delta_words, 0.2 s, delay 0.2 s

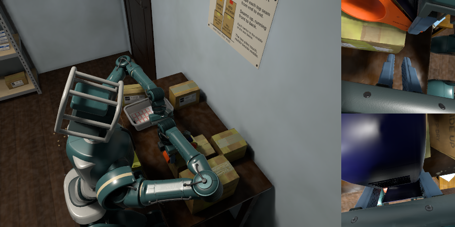R -22 985 658, 3 100 1, 42 0 -91, 58. L -42 971 762, 18 84 -51, -94 -1 -35, 14. Base. Camera 1895, -1 73 68, 100 2 0

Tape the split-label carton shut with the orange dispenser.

R right 20 down 9 away 9 tipleft 1 close 10 L right 1 down 1 away 1 tipaway 0 B500500500
